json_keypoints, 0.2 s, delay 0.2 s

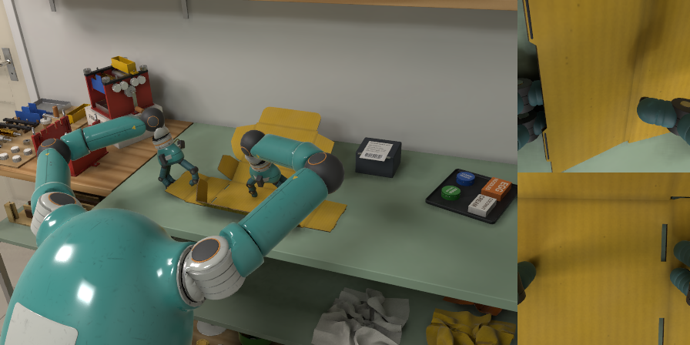R 609 -71 21, 38 2 -92, 14 -99 4, 106, tips 0 -62 145, 12 61 146, -12 61 147. L 552 212 12, 3 -35 -94, 7 -93 35, 46, tips 0 32 129, 12 -32 131, -12 -32 131. Base. Camera -651 -838 942, 73 47 -49, 51 -86 -7
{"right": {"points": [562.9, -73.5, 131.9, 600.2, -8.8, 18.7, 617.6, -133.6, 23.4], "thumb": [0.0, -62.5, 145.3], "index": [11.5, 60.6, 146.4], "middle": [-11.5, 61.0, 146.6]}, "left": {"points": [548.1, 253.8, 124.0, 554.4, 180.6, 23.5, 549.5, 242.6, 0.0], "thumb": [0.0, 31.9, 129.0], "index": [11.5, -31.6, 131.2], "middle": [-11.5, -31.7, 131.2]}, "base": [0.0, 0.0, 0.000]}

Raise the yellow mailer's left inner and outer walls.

{"right": {"points": [563.5, -72.4, 119.7, 600.3, -15.1, 6.4, 615.8, -125.2, 10.3], "thumb": [0.0, -61.5, 146.2], "index": [11.5, 60.7, 146.3], "middle": [-11.5, 48.3, 148.7]}, "left": {"points": [550.2, 256.1, 136.7, 556.5, 173.6, 43.8, 551.7, 232.5, 14.6], "index": [11.5, -31.0, 130.5], "middle": [-11.5, -31.9, 131.4]}, "base": [0.0, 0.1, 0.000]}
